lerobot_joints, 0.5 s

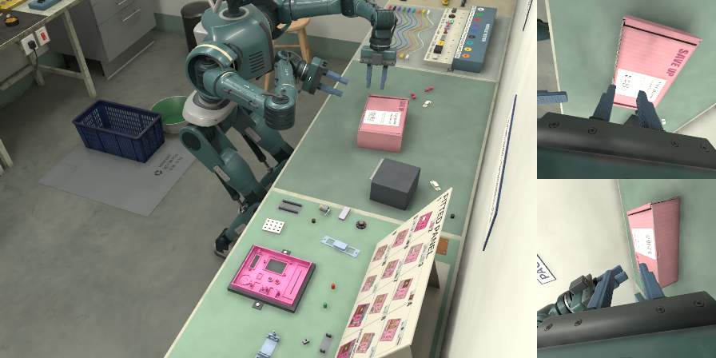R joints 89 26 -94 141 17 -106 8, 422 -42 170, 93 12 -34, -33 -5 -94, 40. L joints 97 19 -80 77 99 -90 -23, 519 19 162, 3 -24 -97, 99 11 0, 34. Torso joints 283. Base. Camera 836 -1424 1082, -34 66 -67, 91 40 -6
{"right_j1.pos": 89.3, "right_j2.pos": 25.8, "right_j3.pos": -94.1, "right_j4.pos": 141.0, "right_j5.pos": 17.4, "right_j6.pos": -106.2, "right_j7.pos": 8.2, "right_grip.pos": 36, "left_j1.pos": 96.6, "left_j2.pos": 18.8, "left_j3.pos": -80.2, "left_j4.pos": 77.2, "left_j5.pos": 99.1, "left_j6.pos": -90.1, "left_j7.pos": -23.4, "left_grip.pos": 31, "t1.pos": 282.6, "forward.pos": 0.0, "left.pos": 0.0, "turn_left.pos": 0.0}

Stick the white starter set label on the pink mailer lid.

{"right_j1.pos": 89.4, "right_j2.pos": 25.8, "right_j3.pos": -94.0, "right_j4.pos": 141.0, "right_j5.pos": 17.5, "right_j6.pos": -106.3, "right_j7.pos": 8.1, "right_grip.pos": 36, "left_j1.pos": 99.1, "left_j2.pos": 26.0, "left_j3.pos": -78.7, "left_j4.pos": 83.1, "left_j5.pos": 102.4, "left_j6.pos": -93.4, "left_j7.pos": -23.6, "left_grip.pos": 31, "t1.pos": 281.9, "forward.pos": 0.0, "left.pos": 0.0, "turn_left.pos": 0.0}
